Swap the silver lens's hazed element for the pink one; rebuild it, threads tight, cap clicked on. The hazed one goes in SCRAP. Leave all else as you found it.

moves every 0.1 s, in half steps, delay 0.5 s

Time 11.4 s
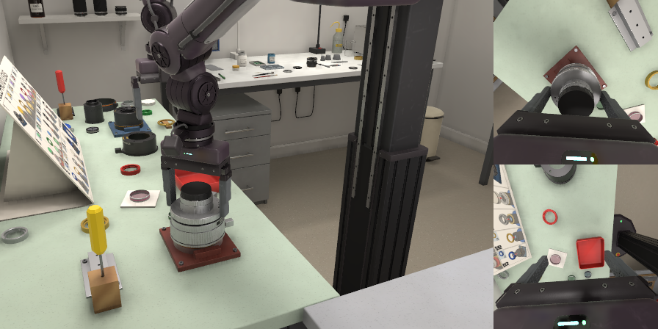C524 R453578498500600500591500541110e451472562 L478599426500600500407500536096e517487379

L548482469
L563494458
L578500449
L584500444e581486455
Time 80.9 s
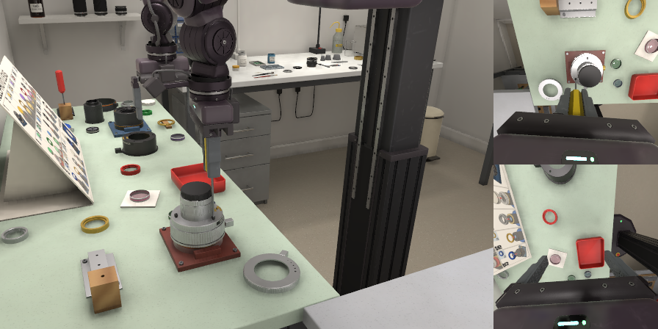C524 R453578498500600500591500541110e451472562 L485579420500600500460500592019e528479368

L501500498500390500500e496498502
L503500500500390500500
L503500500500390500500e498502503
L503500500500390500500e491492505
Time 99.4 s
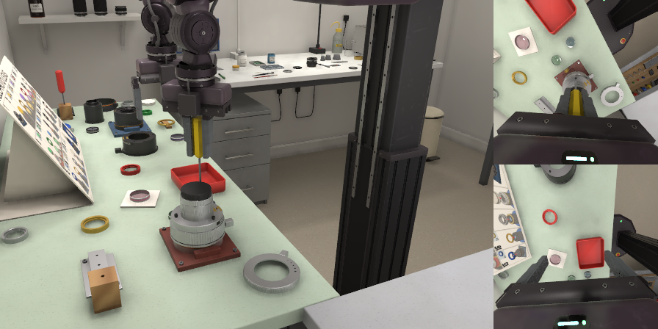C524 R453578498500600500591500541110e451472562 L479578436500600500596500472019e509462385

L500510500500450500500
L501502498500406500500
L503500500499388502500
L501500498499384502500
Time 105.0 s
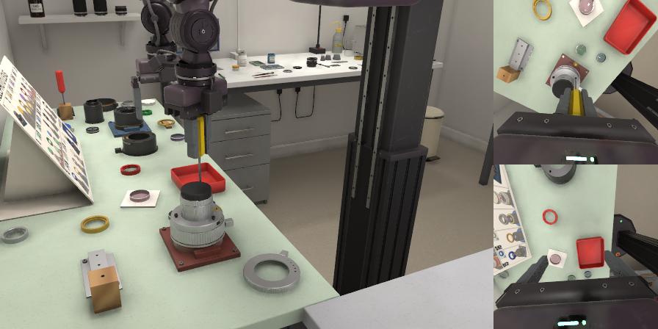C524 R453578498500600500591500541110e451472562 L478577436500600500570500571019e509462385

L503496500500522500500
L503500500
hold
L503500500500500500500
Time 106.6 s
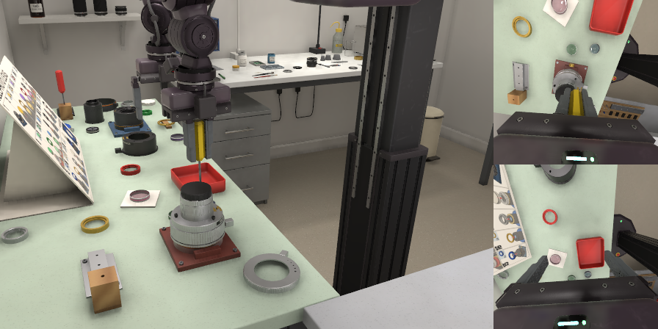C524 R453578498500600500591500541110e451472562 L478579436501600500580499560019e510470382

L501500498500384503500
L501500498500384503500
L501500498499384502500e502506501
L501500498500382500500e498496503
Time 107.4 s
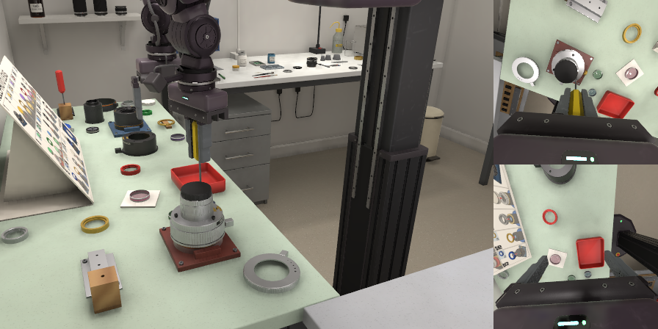C524 R453578498500600500591500541110e451473562 L478579436500600500423500564019e516484378

L501500498499382502500e499504502
L501500498499384502500e496496502
L503500500499384502500e499500502
L501500498499384502500e498500503
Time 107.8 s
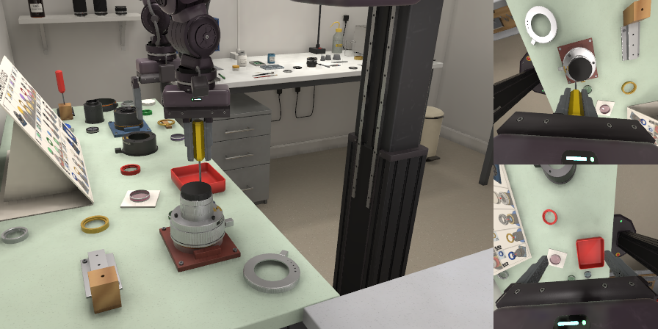C524 R453578498500600500591500541110e451472562 L478579436500600501402500480019e516483378

L501500498500384500500e499502502
L501500498500392500500
L503500500499432502500
hold
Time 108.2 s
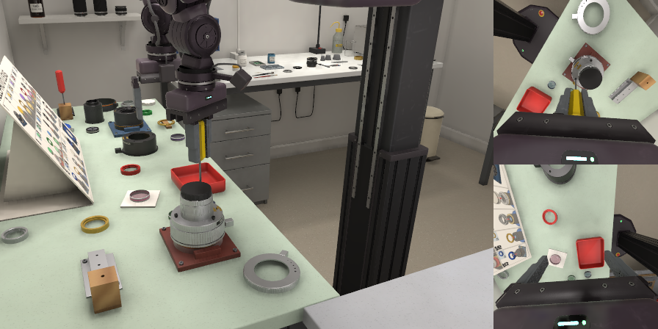C524 R453578498500600500591500541110e451472562 L479579436500600500454500411019e516483378

hold
hold
L501490498499504502500
L501478498499514502500
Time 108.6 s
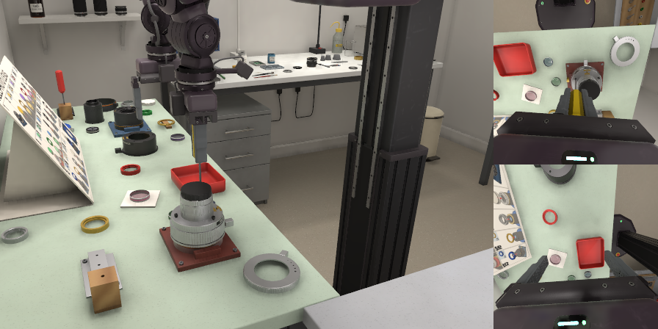C524 R453578498500600500591500541110e451472562 L478579436501600500534500406019e516484378

L503482500500554500500
L504494501500596500500e492474501
L503500500500612500500
L501498498500614500500
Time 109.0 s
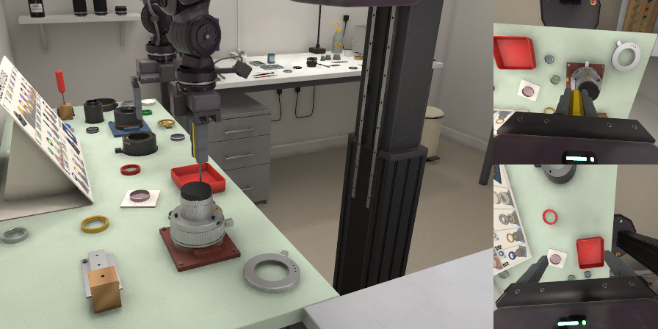C524 R453578498500600500591500541110e451472562 L479579436500600500537500407019e517485378

L503498500500616500500e489474507
L503500500500616500500
L502500501500616500500
L501500498500616500500e488470509
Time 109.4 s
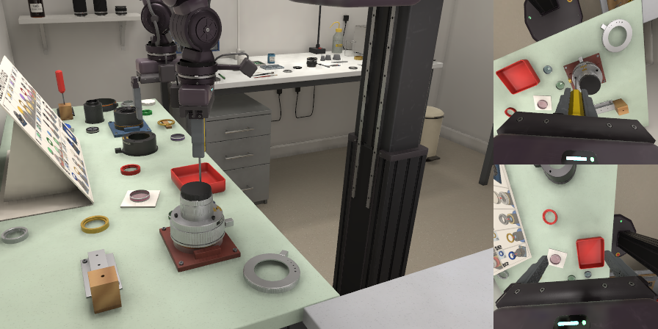C524 R453578498500600500591500541110e451472562 L478577436499600500487500401019e516481378

L503498500500616500500
L502498501500616500500
L502500501500616500500e489470511
L503500500502616501500
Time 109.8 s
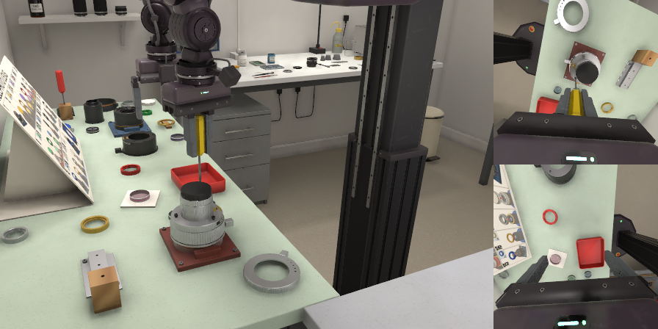C524 R453578498500600500591500541110e451472562 L478577436500600500415500447019e514476379

L503498500502616501500e488466519
L503498500500616500500
L502498501499616502500e494488508
L502500501502616501500e496500505
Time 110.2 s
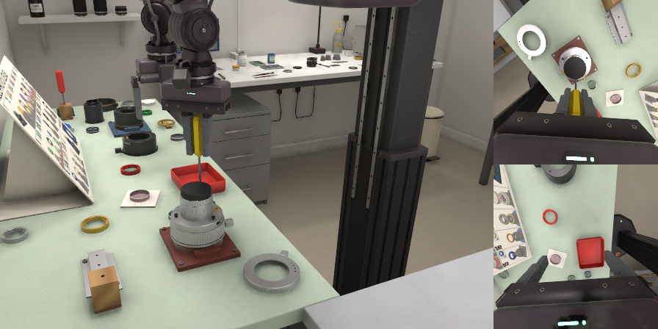C524 R453578498500600500591500541110e451473562 L478577436500600500406500534019e512470381

L503502500500614500500e498502503
L504500498500616500500e499504502
L503498500500616500500e498498503
L503498500502616501500e499504502
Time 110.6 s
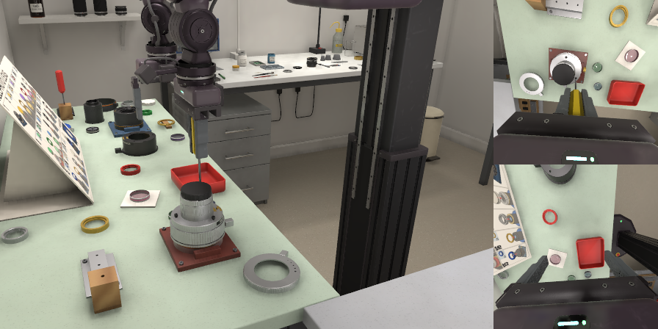C524 R453578498500600500591500541110e451473562 L478577436500600500467500594019e509462385

L503498500502616501500e500502500
L504500498500616500500e499502502
L506500499500616500500e499504502
L503498500500608500500e498502503
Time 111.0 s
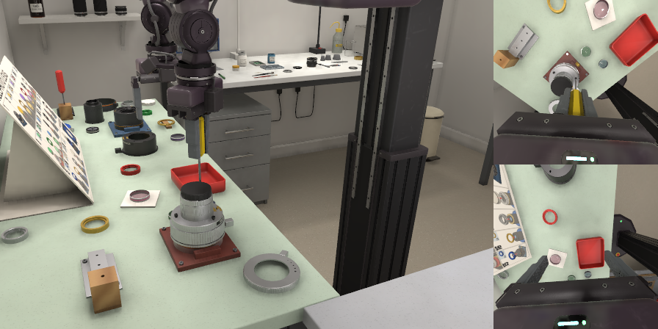C524 R453578498500600500591500541110e451473562 L478577436500600500553500585019e509462385

L503498500500566500500
L503500500500522500500
hold
hold
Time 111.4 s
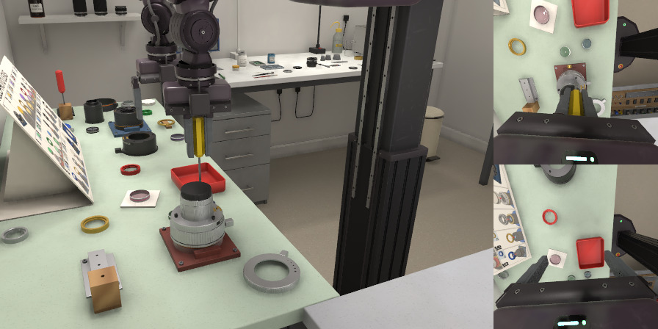C524 R453578498500600500591500541110e451472562 L478577436500600500599500512019e509462385

L503506500
L503512500500492500500
L503508500500454500500
L503502500499414502500
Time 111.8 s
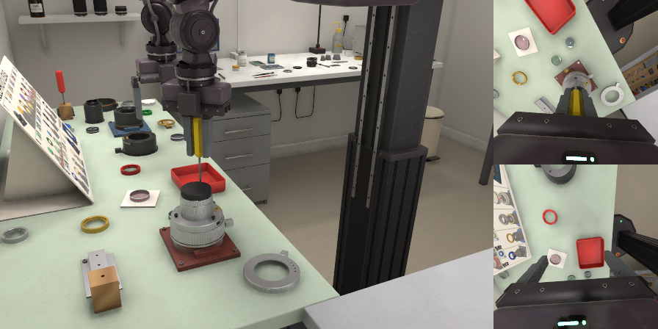C524 R453578498500600500591500541110e451472562 L478577436500600500596500472019e508462386

L503500500500394503500
L501500498502392501500
L501500498502392501500
L500500500500390500500
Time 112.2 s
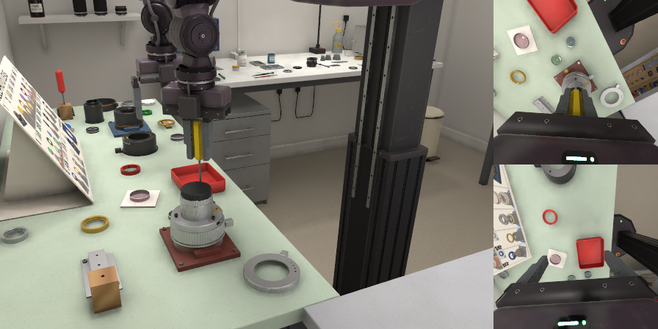C524 R453578498500600500591500541110e451472562 L478579436501600500598499479019e508463386

L500500500500390500500
L501500498499392502500
L501500498500392503500e511524493
L501500498500390503500
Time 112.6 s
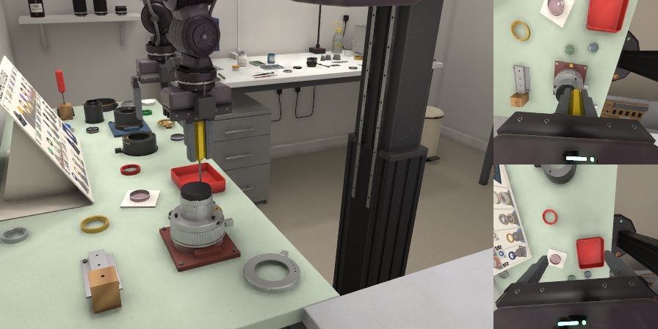C524 R453578498500600500591500541110e451472562 L478579436500600500583500555019e510470382

L501500498499390502500
L501500498500392500500
L501500498500392500500e508520496
L501500498499392502500e500502500
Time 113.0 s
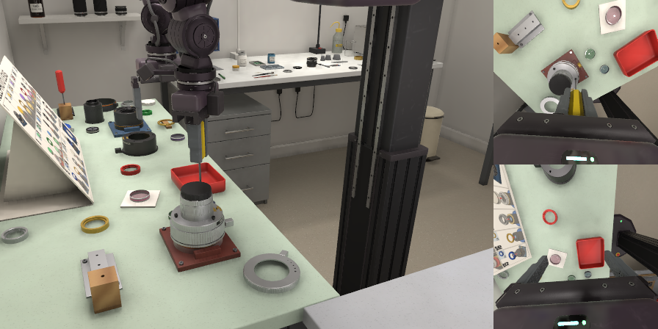C524 R453578498500600500591500541110e451472562 L478579436501600500514500599019e513477380

L501500498499390502500e500500500
L501500498499390502500e499500502
L501500498499392502500e499502502
L501500498499392502500e500502500
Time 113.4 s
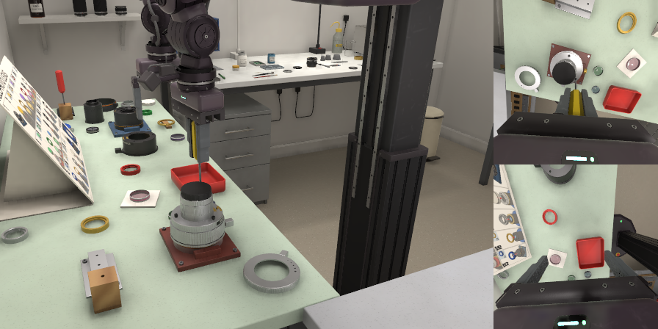C524 R453578498500600500591500541110e451472562 L478579436501600501436500577019e516482379

L501500498499390502500e497494500
L501500498499390502500
L501500498499392502500e498500503
L501500498499392502500e499500502
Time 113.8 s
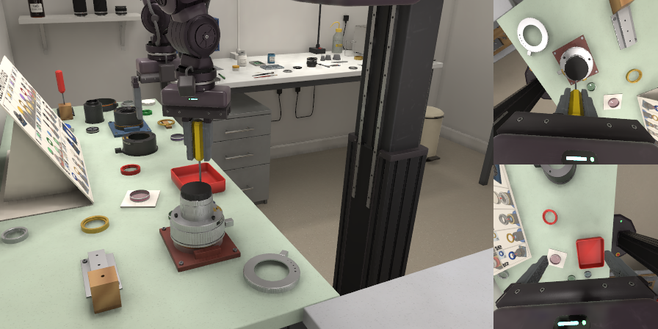C524 R453578498500600500591500541110e451472562 L478579436500600501400500504019e516483378

L503500500499392502500e498500503
L503500500499390502500e496496502
L503500500500390500500
L503500500500400500500
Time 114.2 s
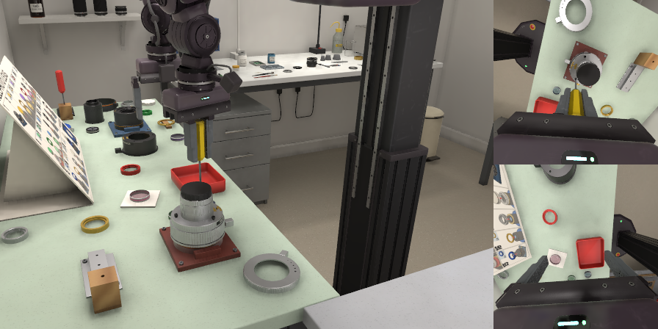C524 R453578498500600500591500541110e451472562 L479579436500600500431500428019e516484378

L503500500500438500500
L503500500500478500500
hold
hold
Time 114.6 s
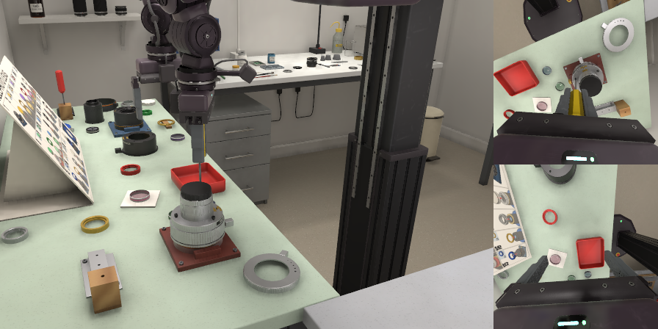C524 R453578498500600500591500541110e451472562 L479579436500600500507500400019e516483379

L503494500
L503488500
L503484500
L502484501500504500500
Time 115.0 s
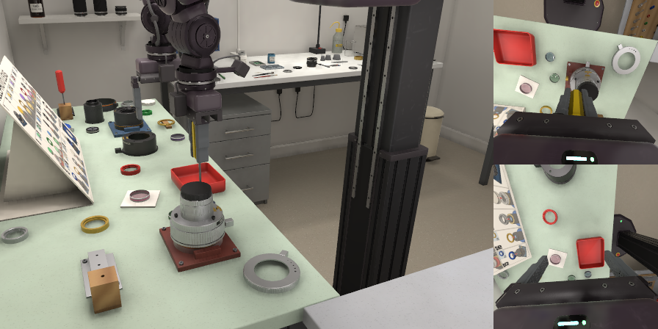C524 R453578498500600500591500541110e451472562 L478579436500600500544500410019e517486378

L495482509500520500500e485478509
L486478517500538500500e472454516
L471484518500550500500e466462527
L459490511500558500500e472476526
L452496496502560501500e477478523
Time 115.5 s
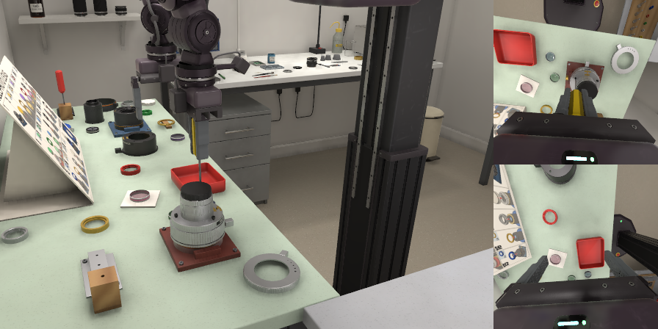C524 R453578498500600500591500541110e451472562 L479577436500600500544500410019e517485378

L452498480502562501500e486480514
L450500463500572503500e489480511
L448500446499586502500e491486508
L454500429500598500500e498486499
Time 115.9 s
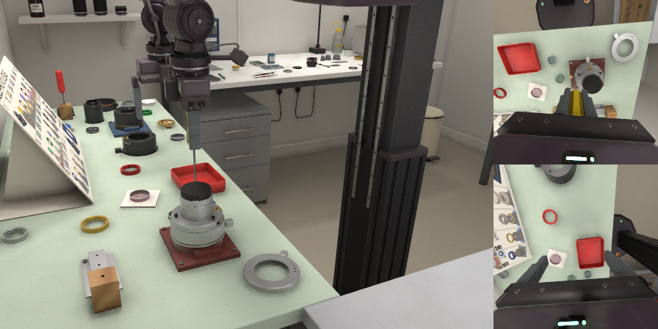C524 R453578498500600500591500541110e451472562 L475574438500600500520500402019e512478381

L463500415500608500500e503474492
L470502405500610503500e507466491
L474502403499612502500
L476500405500612500500
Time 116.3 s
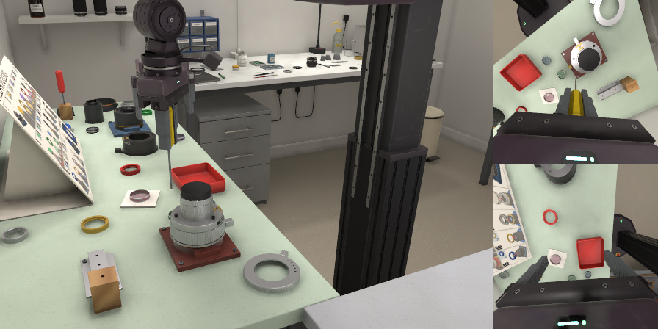C524 R453578498500600500591500541110e451472562 L463573435500600500470500405019e509473385

L477500406500610500500
L480500416499600502500e499498502
L483500428499588502500e500520500
L488506445500570500500e497530498
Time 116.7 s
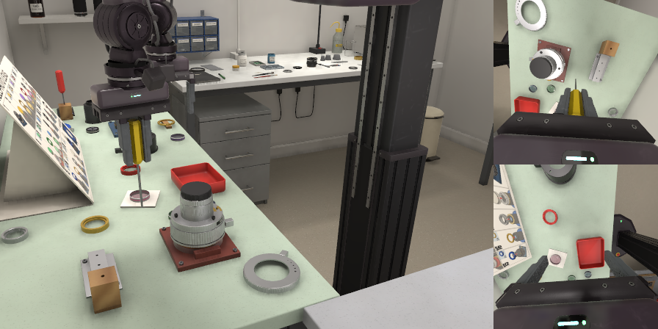C524 R453578498500600500591500541110e451472562 L454574417500600500411500455019e510468383

L494512459500554500500e496534502
L497518478499532502500e495528506
L501522493e494528508
L503520500500502500500
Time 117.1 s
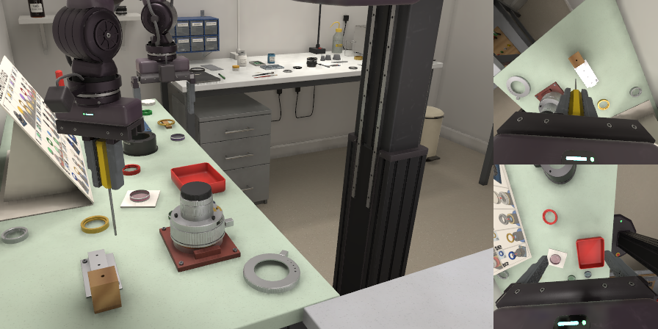C524 R453578498500600500591500541110e451472562 L448574396500600500406500534019e510464383

L504518501
L503518502
L503516502
L503508500
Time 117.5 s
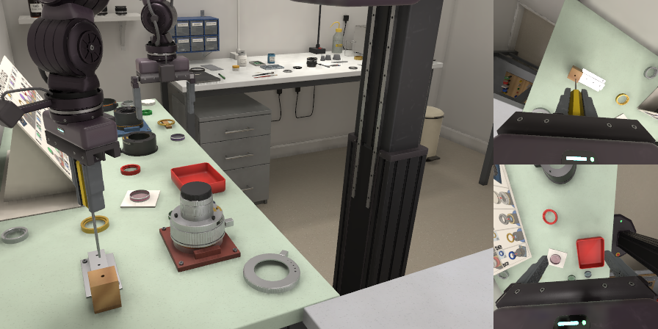C524 R453578498500600500591500541110e451472562 L445577386500600500428500569019e511470382

L504502501
hold
hold
L504500498
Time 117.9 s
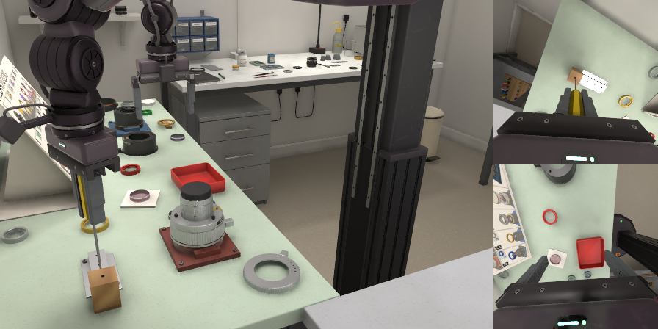C524 R453578498500600500591500541110e451472562 L445582387500600500428500570019e510473383

L506502499
L506504499
L503506500
L503508500
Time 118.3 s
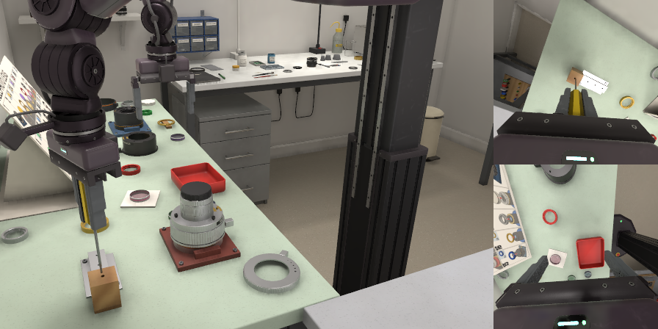C524 R453578498500600500591500541110e451472562 L445584387500600500428500570019e510474383

L504508501
hold
hold
hold
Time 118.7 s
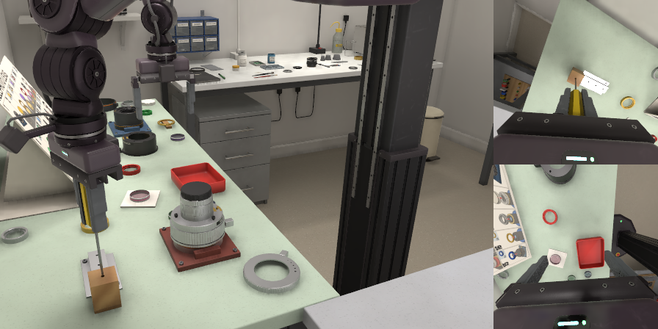C524 R453578498500600500591500541110e451472562 L446585386500600500428500570019e510475383

hold
L503502500
L503504500
L504506501
L504506501
L504506501
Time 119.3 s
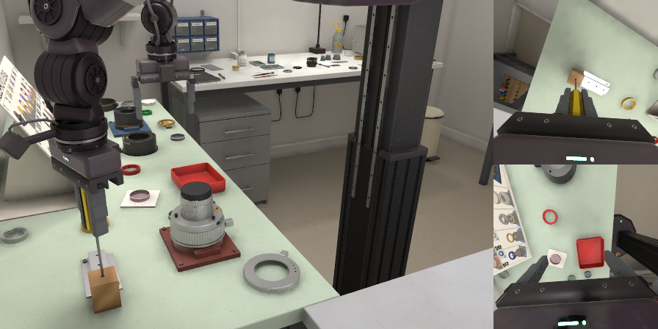C524 R453578498500600500591500541110e451472562 L446586386500600500428500570019e510476384

L502506501
hold
hold
hold
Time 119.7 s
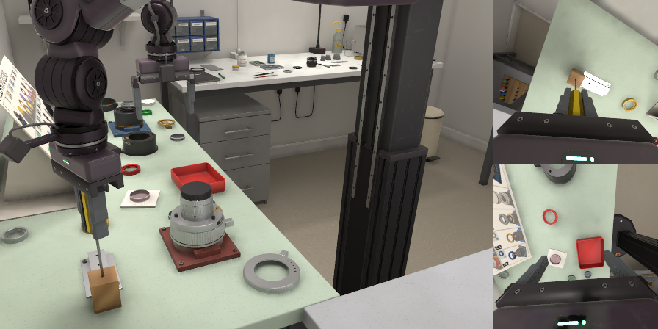C524 R453578498500600500591500541110e451472562 L446588386500600500428500570019e510477384

L504504501500500500507
L504510501
L504518501
L503522500
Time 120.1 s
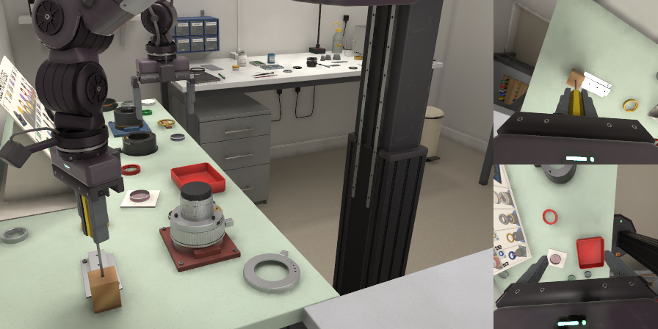C524 R453578498500600500591500541110e451472562 L446589386500600500428500570019e509478385

L503520500
L504518501500500500530
L504510501
hold
hold
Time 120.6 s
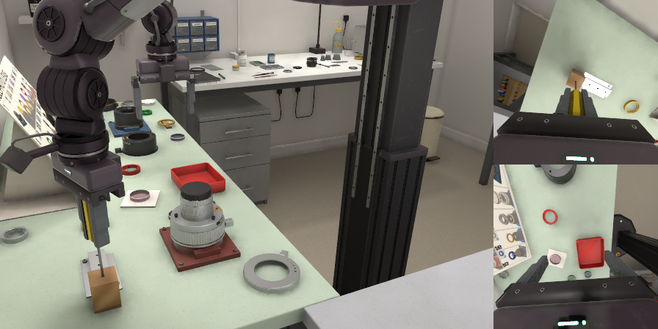C524 R453578498500600500591500541110e451472562 L446591386500600500428500570019e509480386

hold
hold
L513484513
L523466526499500502540
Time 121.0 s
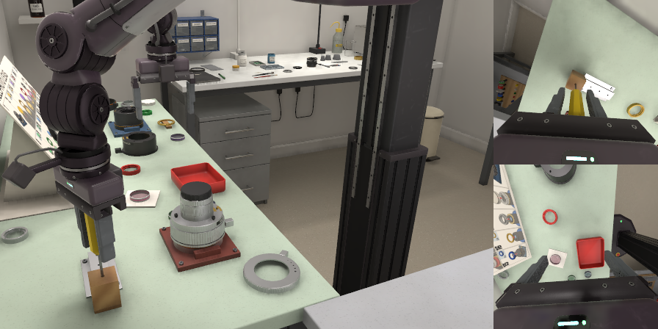C524 R453578498500600500591500541110e451472562 L446596386501600500428500570048e508483387

L536452541500494503540
L551448555500486500540
L561462571501474498540
L567482583501464498539e519494482
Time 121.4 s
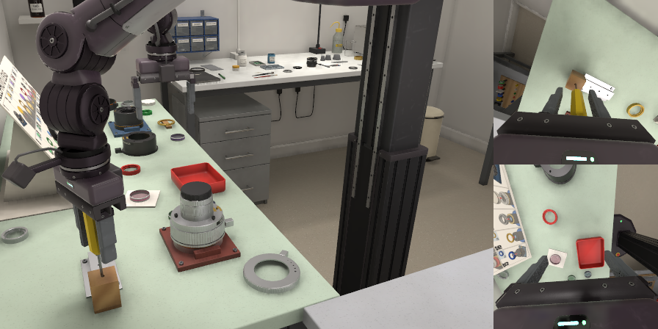C524 R453578498500600500591500541110e451472562 L446595386501600500428500570050e508483387

L569494584500460500500
L567496583500460500500
L560498573501464498500
L551502561501468498500
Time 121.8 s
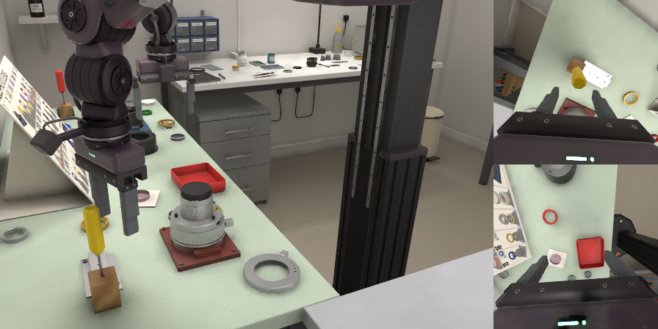C524 R453578498500600500591500541110e451472562 L453586395500600499425500566071e514475379

L542514551500474500500
L533528539500480500500
L518546522500488500500
L508562506e489532517
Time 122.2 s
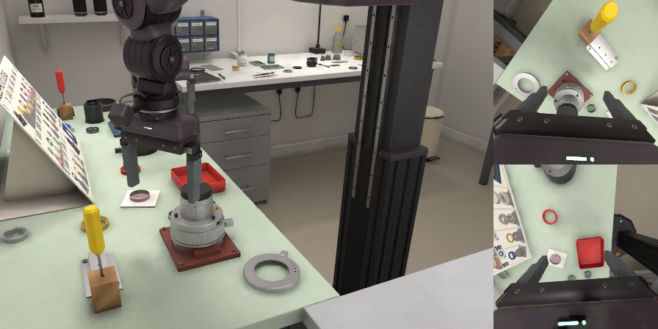C524 R453578498500600500591500541110e451472562 L467584414499600500409500542110e518476375

L504562501e488528519
L503554500
R503498500 L501540498
L503526500502500501468
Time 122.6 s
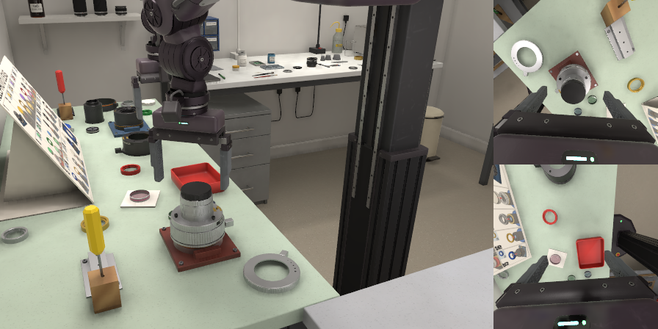C524 R453578498500600500591500541110e451472562 L477587425500600500402500522110e518481376

L503512500
L503502500500500500500
hold
hold
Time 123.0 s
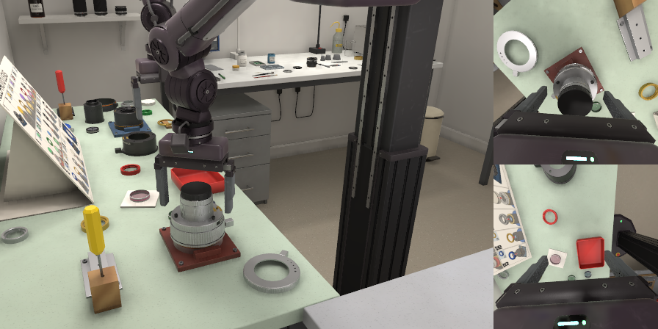C524 R453578498500600500591500541110e451472562 L477600426500600500402500520110e516488380

hold
hold
L501496498
L501494498
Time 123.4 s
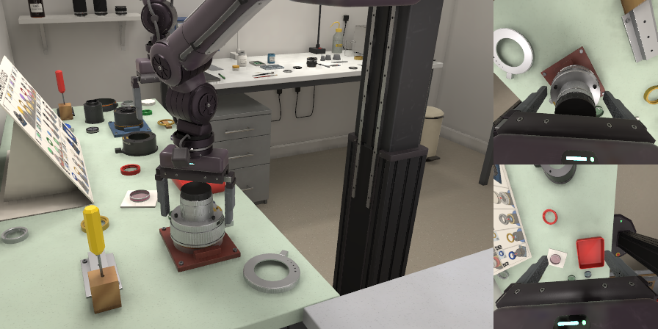C524 R453578498500600500591500541110e451472562 L477604426500600500402500520106e516490380

L502490501
L502490501
hold
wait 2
L503478500
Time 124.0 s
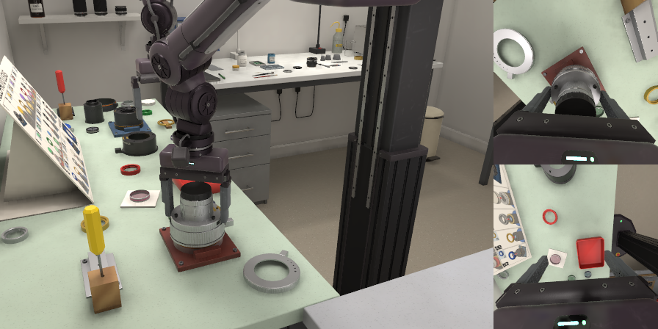C524 R453578498500600500591500541110e451472562 L477604426500600500402500521093e516490380

L503456500
L503434500
L503422500
L503424500
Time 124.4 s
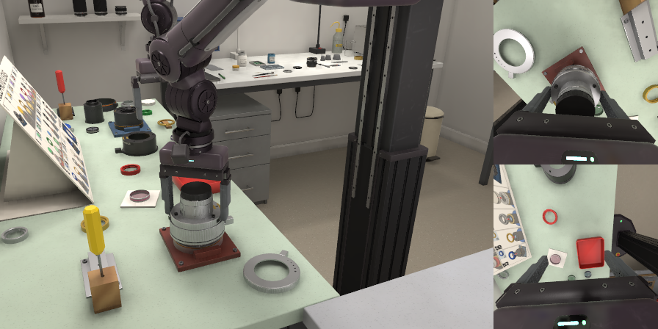C524 R453578498500600500591500541110e451472562 L477603426500600500402500521093e516489380

L503436500
L503454500e498470496
L502468501e498482499
L502482501e500494500
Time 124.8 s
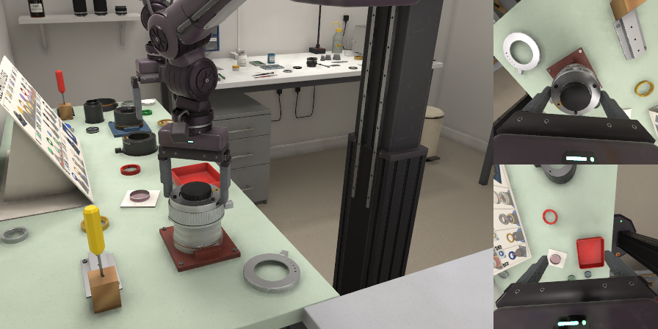C524 R453578498500600500591500541110e451472562 L477592426500600500402500520093e518485378

Le500498500
hold
hold
L503498480
